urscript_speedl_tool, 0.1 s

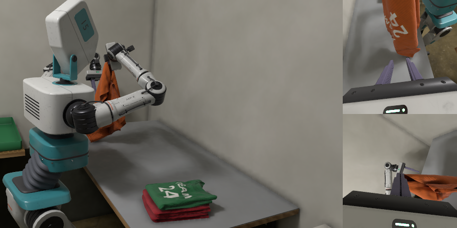R -300 252 1846, -25 32 91, 32 92 -23, 2. L -380 488 2027, 28 82 -50, -87 0 -49, 45. Base. Camera 725, 2 27 96, 100 -8 0

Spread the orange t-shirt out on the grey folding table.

speedl(in_tool([0.062, -0.116, -0.105, 0.05, 0.13, -0.09]), a=5) # right
rq_move(251) # right
speedl(in_tool([0.022, -0.006, -0.003, -0.01, 0.18, -0.01]), a=5) # left
rq_move(165) # left
set_base([0.000, 0.000, 0.00])
